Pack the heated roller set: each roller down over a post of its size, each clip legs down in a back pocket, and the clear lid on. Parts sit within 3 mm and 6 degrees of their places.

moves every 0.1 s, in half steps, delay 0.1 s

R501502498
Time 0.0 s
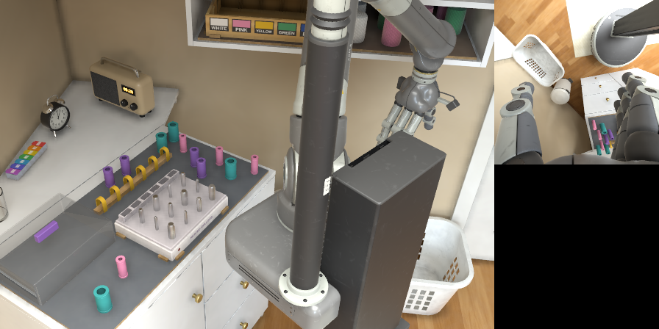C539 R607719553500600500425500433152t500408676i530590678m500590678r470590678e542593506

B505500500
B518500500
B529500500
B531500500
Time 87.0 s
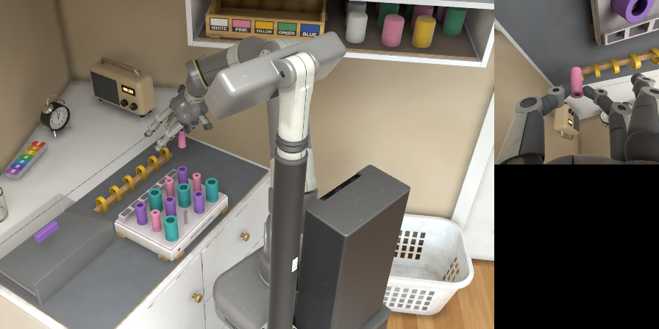C539 R449755607469591527427495431018t500478676i530601674m500520677r470599674e524646514

R517472398497434500500e557494487
R514476391497430500500i500496502
R516478385496426502500
R515480379496424502500
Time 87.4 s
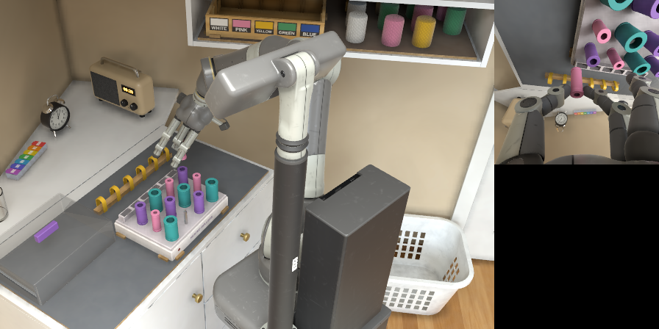C539 R452750583460591508472496404018t500478676i530595676m500520677r470595677e535642505

R515486379496424502500
R514492398496436502500e558522529
R511496421497450500500e585540561
R511498431497458500500e588552573
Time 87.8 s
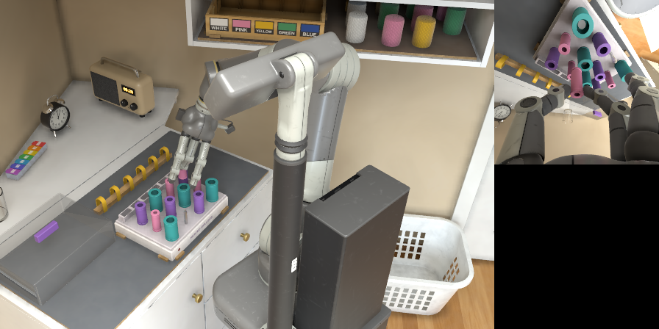C539 R455748561462592488519495402018t500478676i530594677m500520677r470595677e547644503

R509502424498460503500e575554571
R508510409498462503500e557546555
R511522408497470500500e541542548
R510532433498486499500e526538549
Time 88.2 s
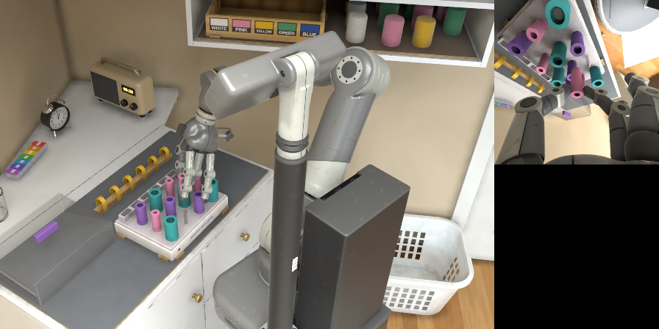C539 R457751543466591478545495411018t500478676i530594677m500520677r470595677e563653511

R506530462e509530544
R503516482
R502504494
hold
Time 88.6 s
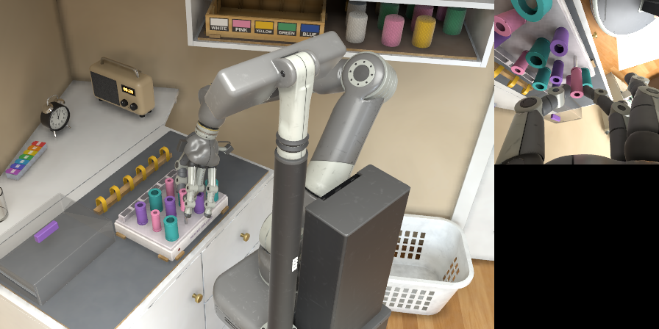C539 R457755538466591477546495411018t500478676i530594677m500520677r470595677e567656514

hold
R503504500502500501500e489508524
R503510500503500502500e496514529
R504522498e497524538
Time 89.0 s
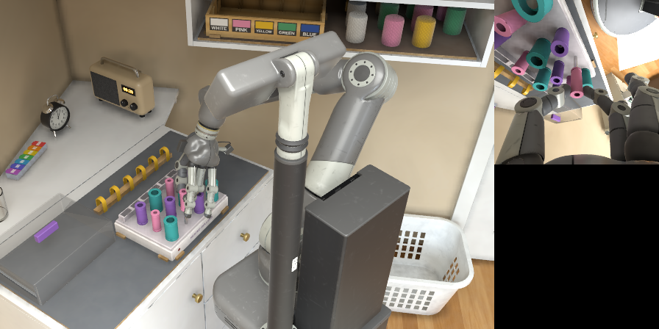C539 R457756539466591478546496411018t500478676i530594677m500520677r470595677e568657515

R504534498e496532549
R501542498e494536555
R501546498e486526549
R502540497e480516537
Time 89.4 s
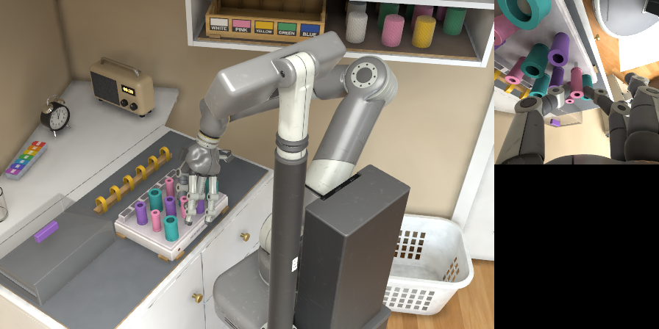C539 R457765539465591478546496411018t500478676i530594677m500520677r470595677e570663522

R502530497t500508497m500489496
R504518498t500503499m500496499
R501510498t500499500m500501500
Rt500498500m500502500
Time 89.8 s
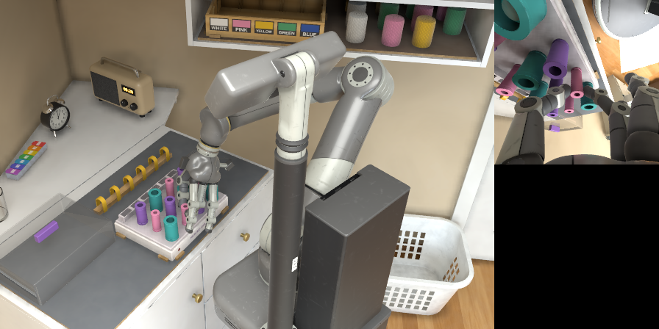C539 R457769539465591478546496411020t500478676i530594677m500521678r470595677e569664524

R502502497t500496500m500503500
Rt500496500m500503500
R502498497
R501480498t500497500i500515492m500502500r500515492
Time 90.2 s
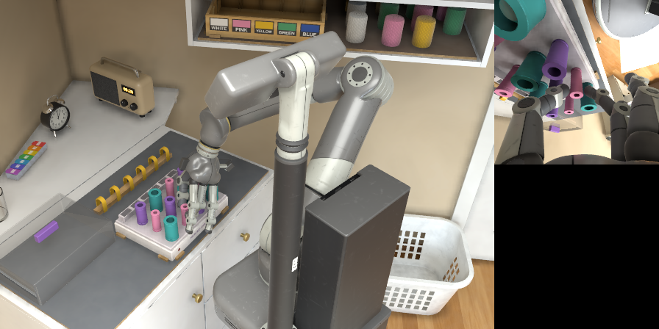C539 R457770539465591478546496411027t500474676i530594677m500525678r470595677e569664524

R499462502i500517491r500522487
R479456522502504497500i500520488r500522486
R458458543502512494500t500502500i500519486m500497500r500518487
R438474556505524486500t500503499i500513490m500496499r500509493e408482536
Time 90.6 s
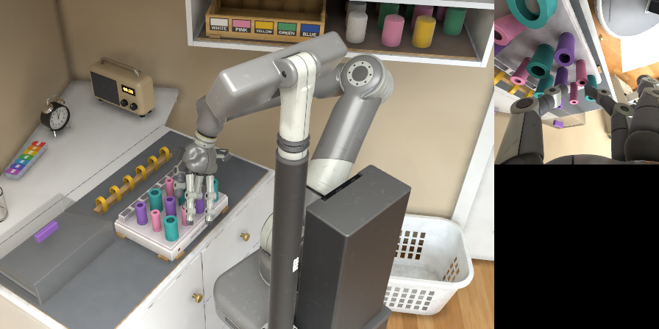C539 R452761544467592480542496409029t500472676i530616664m500525678r470619662e564661524

R433488563508536479500t500503500i500508493m500498500r500505495e393492550
R431498563508542476500t500503499i500502498m500496499r500501499e389510562
R435504561505542476500t500499500i500502499m500501500r500502498e390526568
R437508558505542476500t500503499i500499501m500495499r500502498e390538570
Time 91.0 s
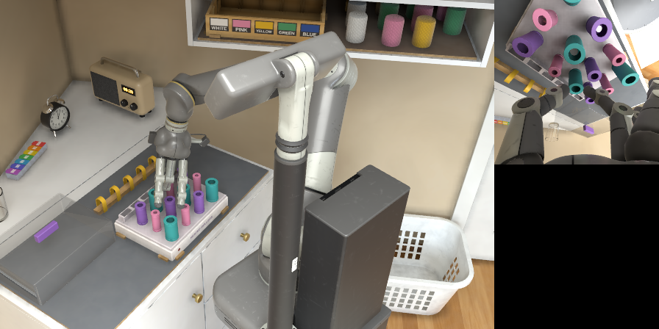C539 R439759557478597491517495402023t500475675i530623658m500522677r470621660e549660531

R437512558504542475500t500500501i500501499m500501501r500504496e386552572
R440516557501540476500e379556562
R440520557498540476500i500501499e371552543
R442522554497538478500e367554531
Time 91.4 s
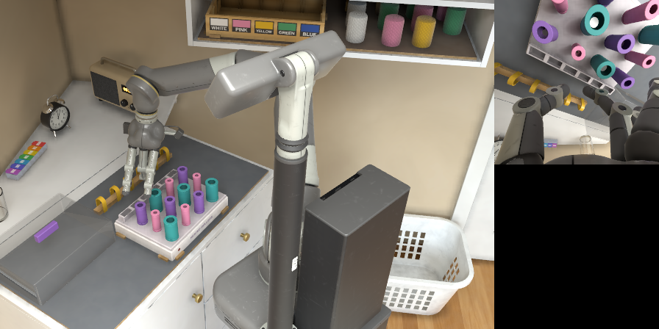C539 R424762572496600494481494402023t500475676i530624657m500522678r470621660e521670545

R446524552496536479500e369562525
R449526552496536479500e370572518
R453530547496532482500
R457534541495524486500
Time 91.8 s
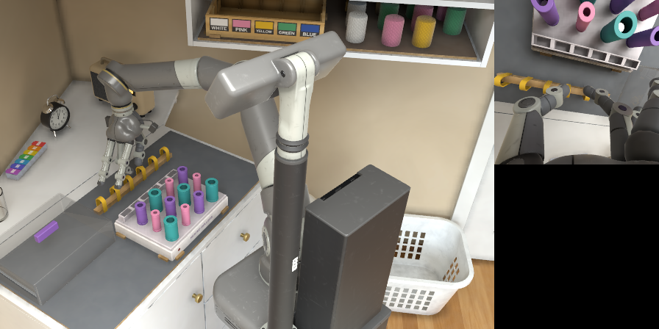C539 R413766582508599489457493410024t500475676i530624657m500522678r470621660e502679548

R464536538496522489500
R470538530497518490500
R478544519499508494500
R490538510
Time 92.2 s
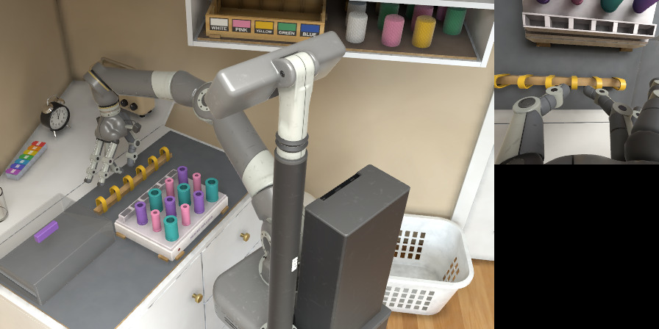C539 R404775590515597483444494418024t500475676i530624657m500522678r470621660e480696548

R500520503502500501500
hold
hold
R504510495
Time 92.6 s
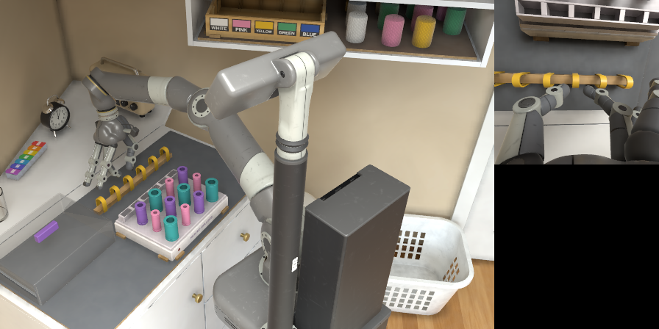C539 R404778591514598483444494418024t500475676i530624657m500522678r470621660e479698548

R502518497
R502526497
R502528497t500505500m500496500r500504497
R504524495t500506500m500495500
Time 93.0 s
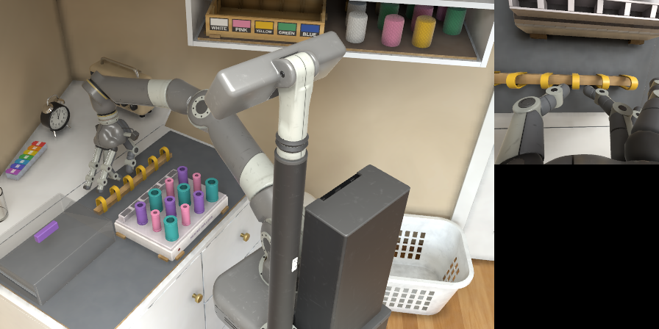C539 R404783591514598483444494418022t500476676i530624657m500522678r470622660e479700549

R504516495t500506500m500495500
Rt500506500m500495500
Rt500502499m500499499
Rt500504498i500498502m500494498r500498502
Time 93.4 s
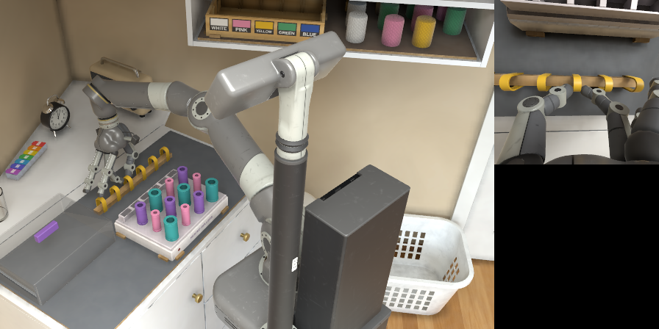C539 R403784591514598484444494418012t500482676i530624657m500517678r470624657e479701549

Rt500507497i500494505m500489496r500493506
Rt500508497i500493506m500487495
R505500496i500492506r500492506
R505486496t500508497i500492506r500492506
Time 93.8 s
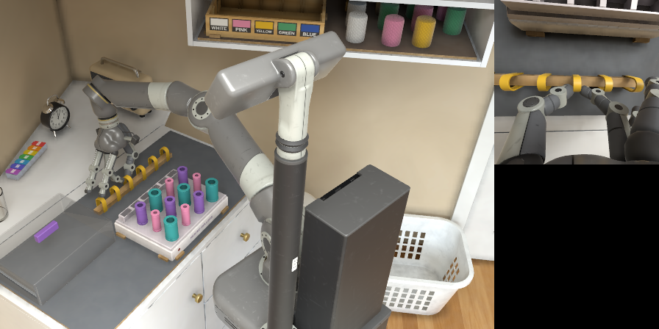C539 R403784591514598484444494418009t500483675i530619662m500515677r470618662e479701549

R505470496502502501500i500492506r500492506
R518454496502514501500i500492505r500492505e500496500
R537446497500530500500i500492505r500492505e522486507
R550450500500550500500i500492505r500492505e542478511
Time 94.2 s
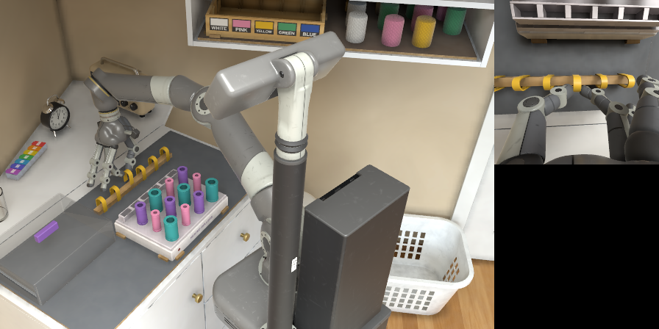C539 R407775591512598483435495425009t500483675i530608669m500515677r470607670e485694549

R556462499499568502500i500492505r500492505
R561472498497576500500i500492504r500494503
R564476498497576500500i500493503r500497501
R564478498499576502500e572476507
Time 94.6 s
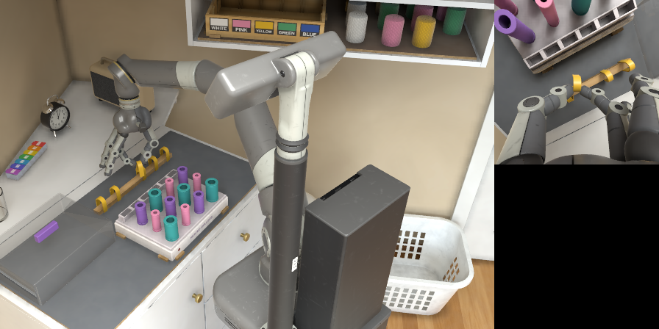C539 R418769591503598479407495463009t500483675i530599674m500515677r470599675e498686551

R565480496499576502500i500497502r500497501e574476501
R567486497499576502500e569474494
R565490496500574500500i500498501r500496502e564472488
R562494497499568502500
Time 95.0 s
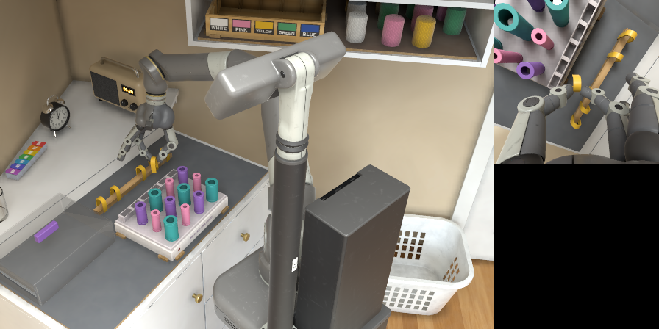C539 R433765591489598483404494528009t500483675i530595676m500515677r470596676e523674547

R560500497499558502500
R550514497497538500500
R534522498498518499500
R518516499
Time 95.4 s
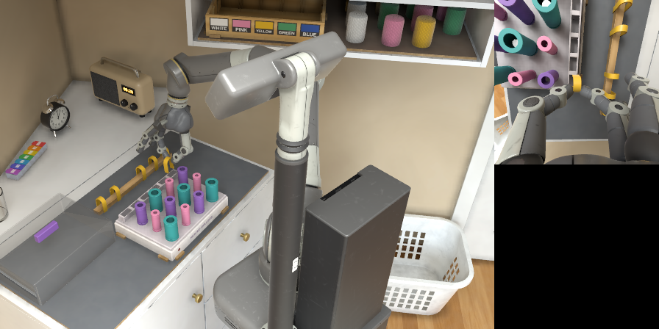C539 R443767591484598486417494556009t500483675i530594677m500515677r470595676e533669543

R508504499500500500500
R502500497
hold
hold
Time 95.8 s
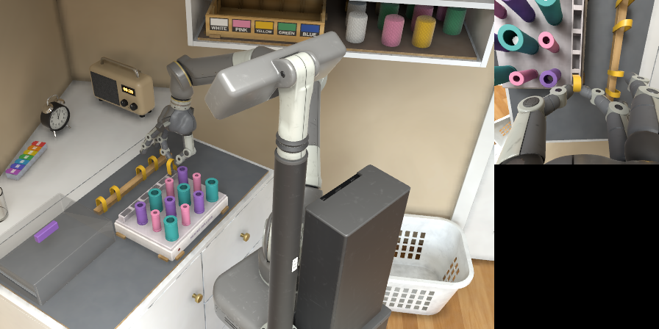C539 R444767591484598486418494556009t500483675i530594676m500515677r470595676e533669543

hold
R504502498499498504500
R504504498498498509500
R504506498
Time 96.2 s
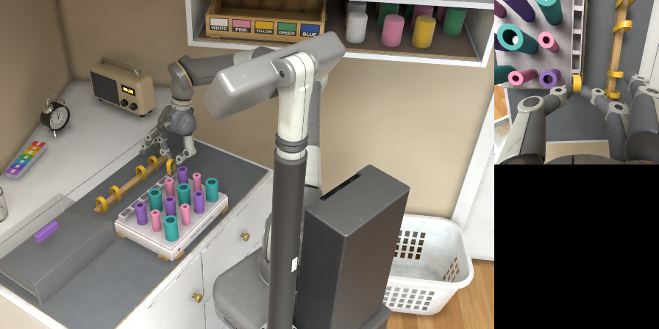C539 R444768591481597485417492555009t500483675i530594676m500515677r470595676e535669543

R502506497
R500510497499500502500
R501512498
hold
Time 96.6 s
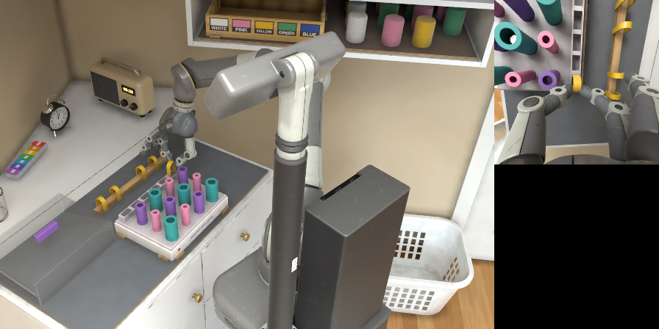C539 R444770591480597484417492556009t500483675i530594676m500515677r470595676e535670544

R502502497
hold
hold
R501510498
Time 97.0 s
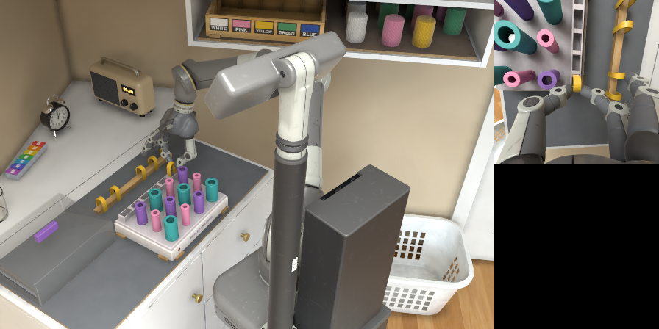C539 R444770591480597484417492556009t500483675i530594676m500515677r470595676e536671544

R501518496t500506498m500492497
R502516497t500502499m500497499
R503510500t500499500m500501500
Rt500498500m500502500
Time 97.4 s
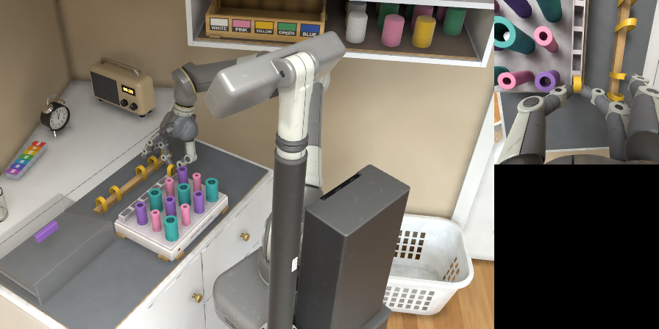C539 R444773591480597484417492556010t500482675i530594676m500516678r470595676e535672545

Rt500497500m500502500
hold
R502498497
R502482497t500499500i500507497r500507497
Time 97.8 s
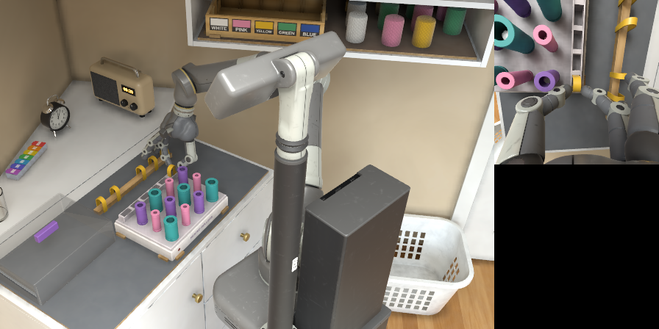C539 R444773591480597484417492556015t500480675i530594676m500518678r470595676e535672545

R500466500501502498500i500510495r500510495
R494460518504516498500t500499500i500515492m500501500r500515491
R488466536504534498500t500496500i500516490m500504500r500515490e468506509
R485484546504554495500i500516489r500516489e460508510
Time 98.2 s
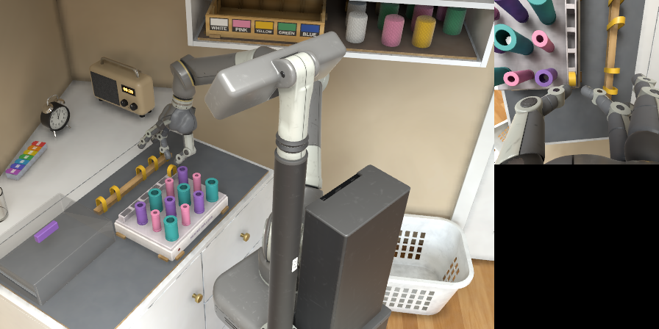C539 R442765596480597489425492566017t500478676i530609669m500519678r470610668e533668543

R484502548506568492500i500513490m500504500r500512491e446506509
R483510547506572489500i500509493r500509493
R484514545506574489500i500506495
R484518545506574489500r500503497
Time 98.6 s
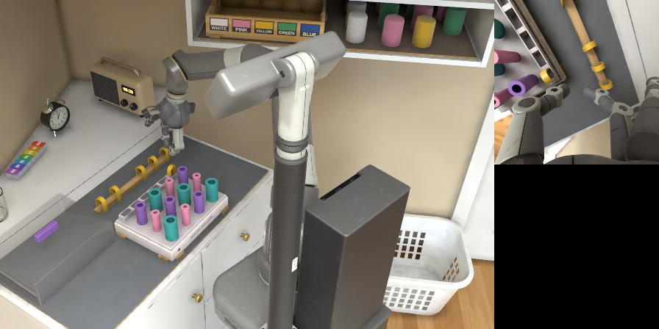C539 R439767607485599502470494595024t500475676i530623658m500523678r470623659e523667542

R484520545503574490500r500502498
R484524545500574490500e420548527
R484524545498572489500e417562531
R485526544498568489500e417570531
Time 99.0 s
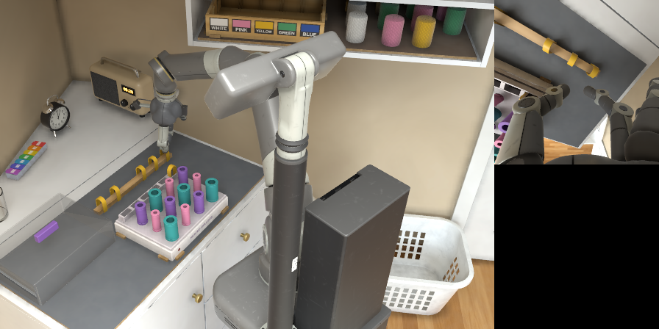C539 R436771617494600506519495598024t500475676i530624657m500523678r470624657e512671544

R484526538499558492500
R488528536499540494500
R491528528500520497500
R496518515501508498500
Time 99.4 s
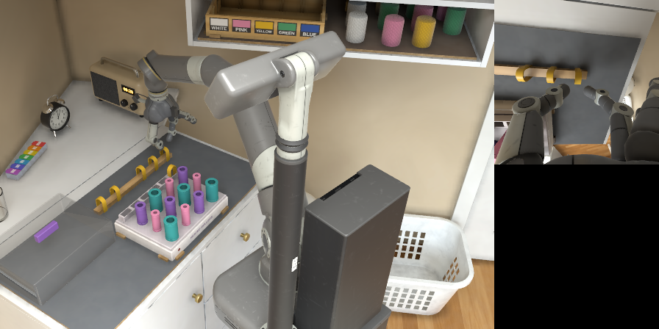C539 R432776626502600504554495584024t500475676i530624657m500523678r470624657e499682549

hold
R502500497
hold
R502504497
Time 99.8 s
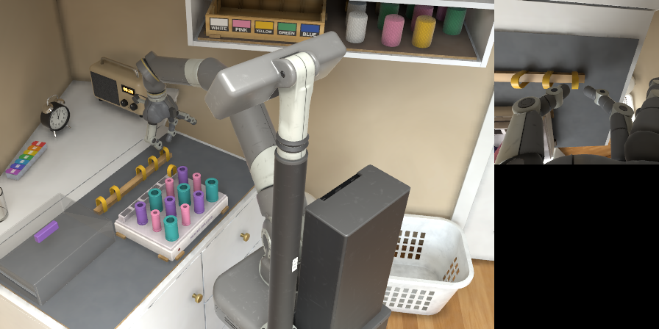C539 R432778627503600505556494583024t500475676i530624657m500523678r470624657e496685550

R502506497
R501512496
R501520496
R502524497t500504500m500497500
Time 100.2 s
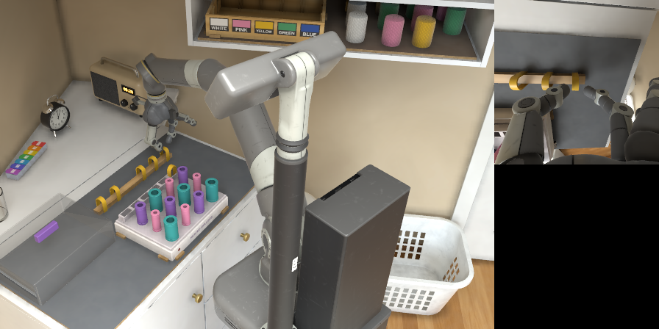C539 R431780627503600505556494583024t500475676i530624657m500523678r470624657e496686550

R502518497m500490500
R502512497t500504500
Rt500504500m500496500
Rt500504500m500497500
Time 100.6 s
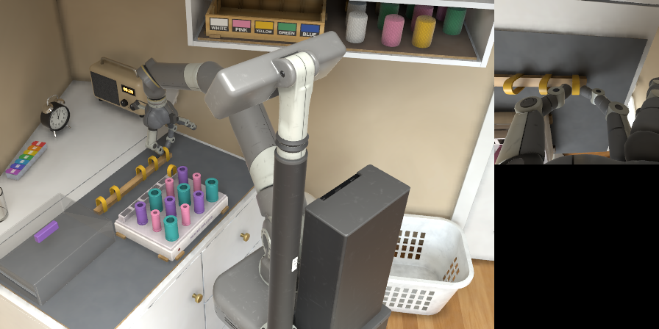C539 R431783627503600505556494583012t500479676i530624657m500515678r470624657e496687551

Rt500499500m500499500
Rt500502499i500498502m500493498r500498502
Rt500505498i500493506m500488495r500494505
R502498497t500508497m500487495r500493506
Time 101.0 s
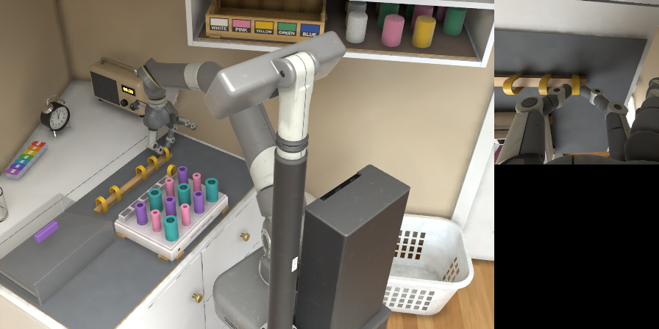C539 R431783627503600505556494583010t500480676i530622659m500513677r470622659e496687551

R502484497i500492506m500489495r500492506
R503466492500498500500t500509497i500492506m500489496r500492506
R504446478500488500500i500492506r500492506
R505434459500474500500i500492505r500492505
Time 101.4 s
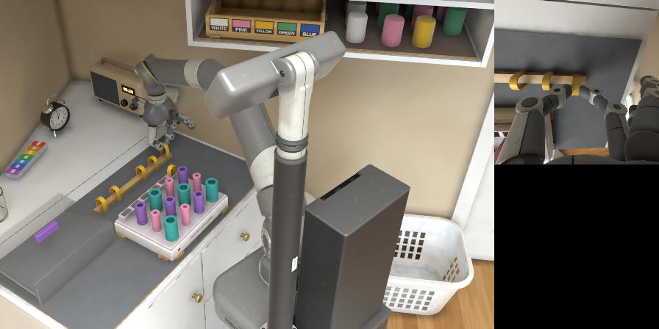C539 R432776625503600505552494585008t500481675i530612667m500513677r470613666e497683548

R509434442500452500500i500492505r500492505e522460481
R511442431500432500500i500492505m500488495r500492505e532458481
R512450427498422499500i500492505r500492505e531460478
R509454424498420499500r500492504e528466479
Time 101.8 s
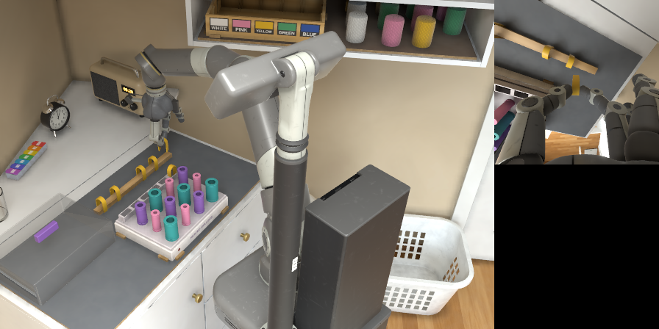C539 R433763611500600507507493600008t500481675i530603673m500513678r470603672e507668541

R510462420498422499500
R511470418497422500500i500499500r500495502
R512480414497420500500
R512494414498422499500i500499500r500497501
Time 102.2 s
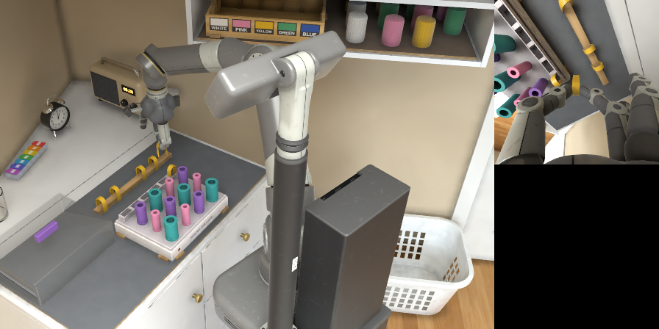C539 R435756594497600506448493585008t500481675i530599675m500513678r470596675e516658532

R509518424498430499500i500497501e519502502
R507540438497442500500e513516520
R506550462497466500500i500496501e501524528
R504544481500488500500e490526533
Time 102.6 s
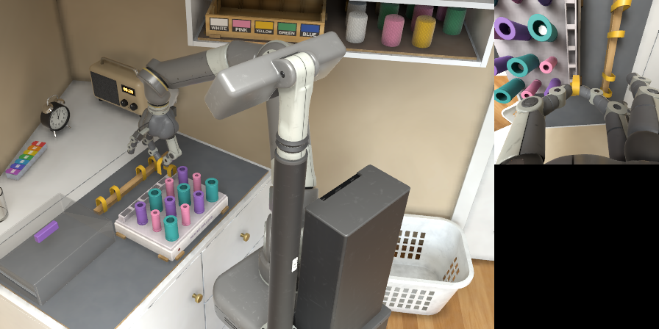C539 R436761581495600504418494558008t500481675i530596676m500513678r470594676e521656529

R503526492500498500500e487524528
R501508498e486518522
Re487516518
R502500497
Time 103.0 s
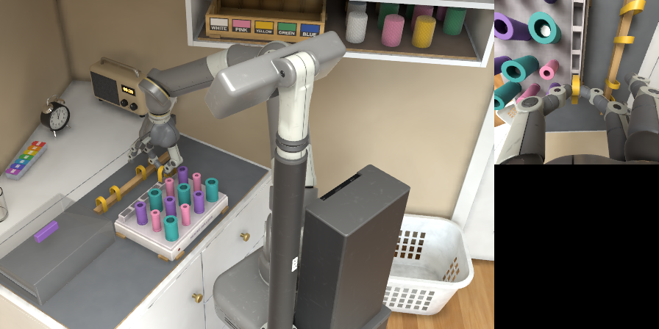C539 R436766580495600504417494555008t500481675i530594676m500513678r470594676e521657531

R504500498497500500500
R502502501494500498500
R500504503491498496500
R500506500494498495500
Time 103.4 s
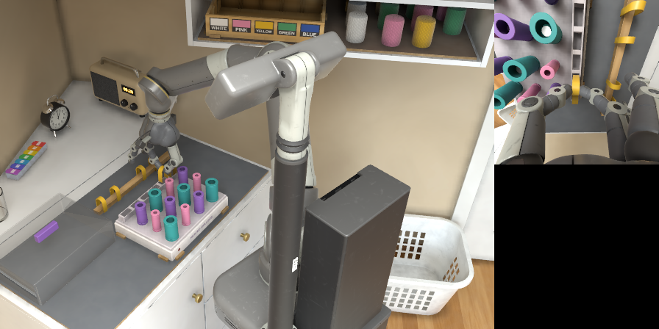C539 R436766580496600501417497555008t500481675i530594676m500513678r470594676e521658532

R501508498
R502510497
R502512497
R501508498
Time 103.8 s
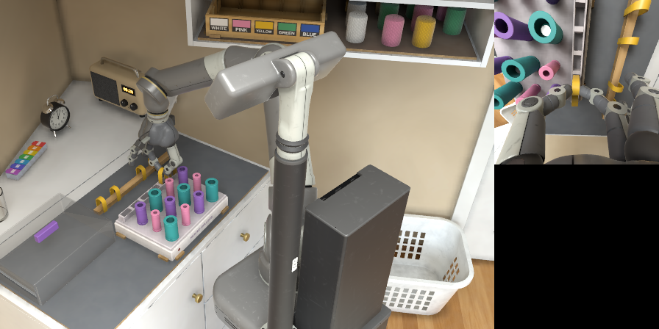C539 R436768580498600499416499555008t500481675i530594676m500513678r470594676e520660534

hold
hold
hold
R502510497
R502518497t500506498m500491496
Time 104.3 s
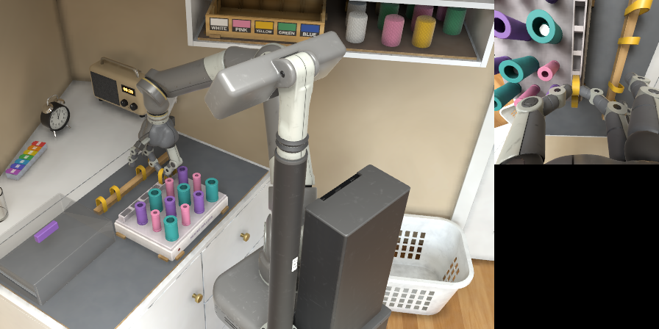C539 R436769580498600499416499555008t500481675i530594676m500513678r470594676e519661535

R501516498t500502499m500497499
R501508498t500499500m500501500
Rt500498500m500502500
R503502500t500497500m500503500
